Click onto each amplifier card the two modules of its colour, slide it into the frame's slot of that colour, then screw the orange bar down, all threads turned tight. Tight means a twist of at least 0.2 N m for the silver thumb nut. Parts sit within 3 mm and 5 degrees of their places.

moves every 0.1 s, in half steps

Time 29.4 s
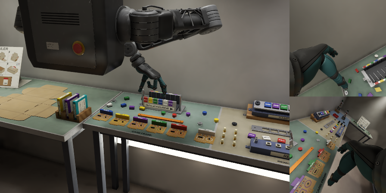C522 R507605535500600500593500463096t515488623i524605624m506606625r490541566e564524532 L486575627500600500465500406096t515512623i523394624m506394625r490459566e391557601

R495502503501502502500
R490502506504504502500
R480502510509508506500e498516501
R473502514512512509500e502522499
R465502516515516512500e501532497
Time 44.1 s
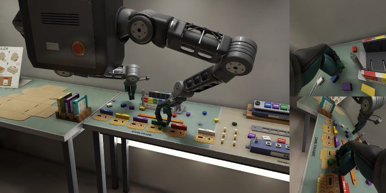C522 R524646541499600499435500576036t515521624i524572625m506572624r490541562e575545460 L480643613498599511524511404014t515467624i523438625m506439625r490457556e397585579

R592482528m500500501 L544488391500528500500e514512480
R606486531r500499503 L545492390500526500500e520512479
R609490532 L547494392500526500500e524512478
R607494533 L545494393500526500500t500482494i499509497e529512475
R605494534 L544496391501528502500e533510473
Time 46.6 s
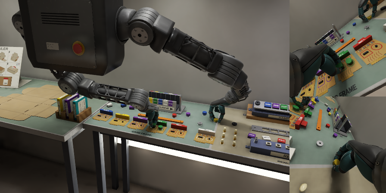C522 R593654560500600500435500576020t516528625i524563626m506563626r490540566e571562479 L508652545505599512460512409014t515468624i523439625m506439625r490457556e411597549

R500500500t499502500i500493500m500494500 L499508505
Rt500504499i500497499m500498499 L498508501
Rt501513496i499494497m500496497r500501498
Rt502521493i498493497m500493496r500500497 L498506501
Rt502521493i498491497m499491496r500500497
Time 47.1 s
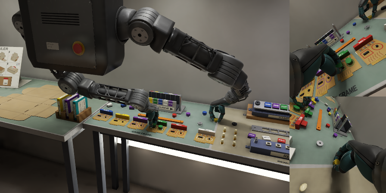C522 R593654560500600500435500576016t515531624i524561626m506562625r490540563e571562479 L508653545505599512460513409014t514468624i523439625m506439625r490457556e411597549

Ri498489496m499490496r500500497
Rr500500497
Rr500500497 Lt503473489i499513495m499513494
Rr500501497 Lt504470487i498515494m499515493e495506491
L497510502t504469486i498515494
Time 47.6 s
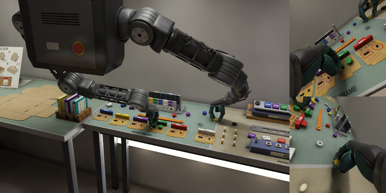C522 R593654561500600500435500576015t515531624i524560625m506562625r490541559e571562479 L508653545505599512460513409013t515467624i523439625m505439625r490457556e411598549

Rr500501498 L496512500m500515493e490508483
L494516501498500501500e491506485
Rr500501498 L492522502497500502500
L489528505
L486534504495500503500
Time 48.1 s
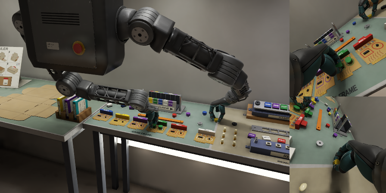C522 R594654560500600500435500576015t515531624i524560625m506562625r490542556e571562479 L508654545505599510460511409012t515467624i524439625m507439625r490457556e409599546

L485534502
L485530502
hold
hold
R497496499 L494518501t502484495i498508498m499508497
R496490500 L500506500t500501500i500501500m500501500
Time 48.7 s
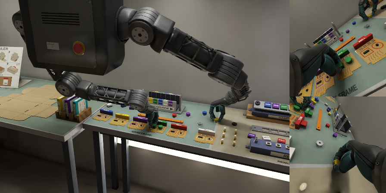C522 R594654561500600500435500576015t515531624i524560625m506562625r490542556e571562479 L508654545505599509459510409013t515466623i524438625m507439625r490457556e409599546

R486480499 L502502499t500502500i500498500m500498500
R471472499 L500498500t500504500i500496500m500496500
R449470496 L500482500t500508500i500491500m500491500r500501502
R427472495 L497462502t500508500i500491500m500490500r500501505
R414476497 L482454513i500496500r500501505
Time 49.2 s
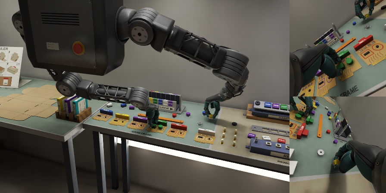C522 R584648560500600500435501576015t515531624i524560625m506562625r490542556e573556472 L508651545504600509459509409030t515475624i524429625m507430625r490458558e409599547

R409480497 L463460525m500499500r500501506e468502531
R409486497 L437466543499502503500r500501505e442502547
R409488497 L421464555499506503500t500500501r500501504e419500556
R409490497 L410466564498508501500t500500501e405496556
R407492498 L409466565498506501500e402488555
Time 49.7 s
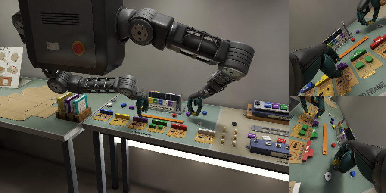C522 R561644559500600499435501576015t515531624i524560625m506562625r490542556e575549467 L493641556503600508456508410033t515477624i524429625m507429625r490460565e393599558

R410492499 L408468563497506502500e400482552
R412492498 L410468564498508501500e400474547
R411494496 L410472564498508501500e397468542
R409496497 L409472565499506503500e396460537
R408498495 L409472565499506503500e396452533
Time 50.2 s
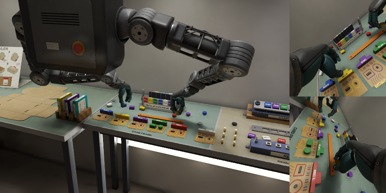C522 R539642558500600500435500576015t515531624i524560625m506562625r490542556e575549467 L470633572503600506451506413033t515477625i524429625m507429625r490460566e368592570

R409496497 L409472565498508501500e394444530
R411498496498498501500 L409472565498508501500e392436523
R409500497 L408474563497508502500e396428517
R409500497 L409474565498506501500e399418510
R409502497 L407474566498506501500
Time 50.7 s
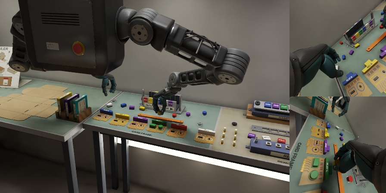C522 R516642558500600499435500576015t515531624i524560625m506562625r490542556e572557469 L447626588502600504446504416033t515477625i524429625m507429625r490460566e341575575

R411502496 L406474565498508501500
R411504496 L409476565497508502500
R409504497 L409476565497508502500
R409506497 L409478565498508501500
R409508497 L406478565499508503500
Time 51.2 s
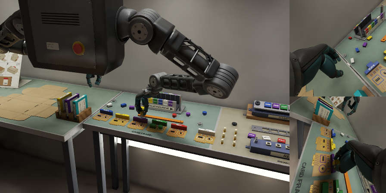C522 R493643557500600499435500576015t515531624i524560625m506562625r490542556e565572472 L423619605501600502440502420033t515477625i524429625m507429625r490460566e320551571

R410512494 L407480566498506501500
R412516495 L407482566498506501500
R415520496 L409486565498506501500
R433526498 L423492554498506501500
R457528498 L443500542498504501500
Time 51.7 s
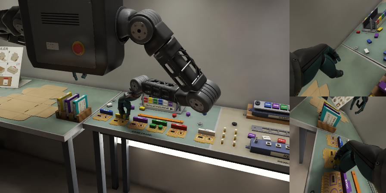C522 R472647556500600499435500576015t515531624i524560625m506562625r490542556e552586475 L401615621500600500436500423033t515477625i524429625m507429625r490460566e310532563

R480520498 L471504522
R495508499
hold
hold
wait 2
L501502497
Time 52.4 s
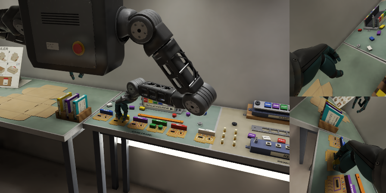C522 R469649556500600499435500576015t515531624i524560625m506562625r490542556e549588475 L397615623500600500435500424033t515477625i524429625m507429625r490460566e310531563

hold
hold
hold
R500504504
R502508511
R501512513
